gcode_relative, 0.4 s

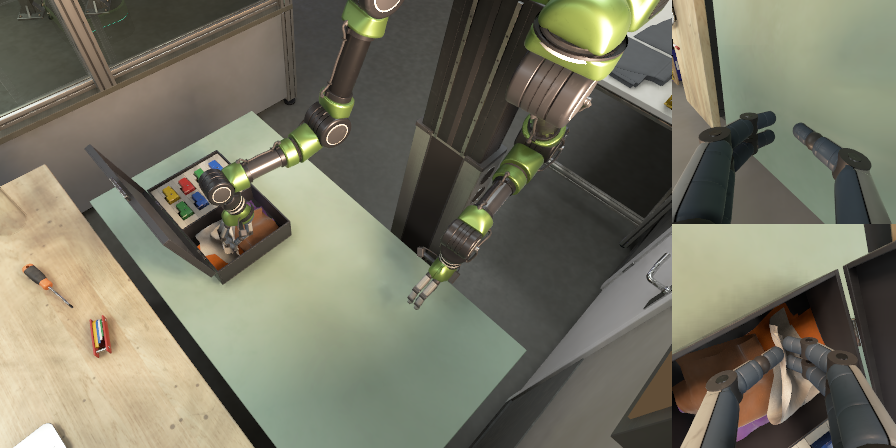R 535 -271 938, 32 0 -95, 89 -34 30, 0, tips 0 -9 144, 12 7 145, -12 8 146. L 282 232 978, 67 0 -74, -74 0 -67, 18, tips 0 18 145, 12 -17 146, -12 -17 146. Base. Camera 801 423 2084, -39 -39 -83, -74 68 3

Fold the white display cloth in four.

T1 G91 G1 X-5.4 Y-8.0 Z42.6 A-0.8 B-9.8 C1.4 S0.0
T2 G91 G1 X0.0 Y0.0 Z0.0 A0.0 B0.0 C0.0 S18.6
